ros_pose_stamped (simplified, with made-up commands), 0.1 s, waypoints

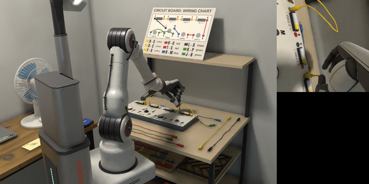R 646 200 846, 52 -40 -75, 73 66 16, 8, tips 24 46 154, 25 88 156, 9 62 105, -14 57 94, -30 56 84. Camera -537 -967 1519, 56 75 -34, 79 -61 -5
pose: {position: {x: 0.6461, y: 0.1999, z: 0.8456}, orientation: {x: 0.407, y: 0.843, z: -0.070, w: 0.345}}
gripper: {position: 0.0077}
thumb: {thumb_x: 0.0240, thumb_y: 0.0460, thumb_z: 0.1542}
index: {index_x: 0.0253, index_y: 0.0879, index_z: 0.1562}
middle: {middle_x: 0.0091, middle_y: 0.0621, middle_z: 0.1050}
ring: {ring_x: -0.0140, ring_y: 0.0573, ring_z: 0.0935}
little: {little_x: -0.0302, little_y: 0.0564, little_z: 0.0837}

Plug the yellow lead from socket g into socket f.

pose: {position: {x: 0.6939, y: 0.1995, z: 0.8546}, orientation: {x: 0.555, y: 0.798, z: -0.035, w: 0.232}}
gripper: {position: 0.0067}
thumb: {thumb_x: 0.0241, thumb_y: 0.0461, thumb_z: 0.1542}
index: {index_x: 0.0253, index_y: 0.0872, index_z: 0.1561}
middle: {middle_x: 0.0091, middle_y: 0.0622, middle_z: 0.1053}
ring: {ring_x: -0.0140, ring_y: 0.0572, ring_z: 0.0928}
little: {little_x: -0.0303, little_y: 0.0555, little_z: 0.0843}
